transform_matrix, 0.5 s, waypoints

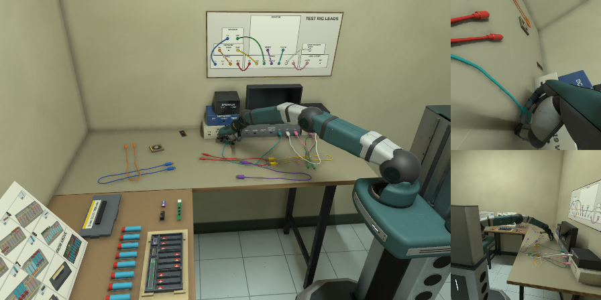R 524 -663 818, -16 -32 -93, 86 -50 3, 4, tips 18 33 105, 18 60 107, 7 43 70. Base. Camera 696 768 1633, -10 -85 -51, -99 10 2
matrix: 0.478 0.864 -0.157 0.524 0.803 -0.502 -0.319 -0.663 -0.355 0.027 -0.935 0.818; gripper: 0.004; thumb: 0.018 0.033 0.105; index: 0.018 0.060 0.107; middle: 0.007 0.043 0.070
base: 0.000 0.000 0.000

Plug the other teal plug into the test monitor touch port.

matrix: 0.306 0.939 -0.157 0.525 0.793 -0.343 -0.505 -0.665 -0.528 0.030 -0.849 0.819; gripper: 0.002; index: 0.019 0.057 0.106; middle: 0.007 0.044 0.068
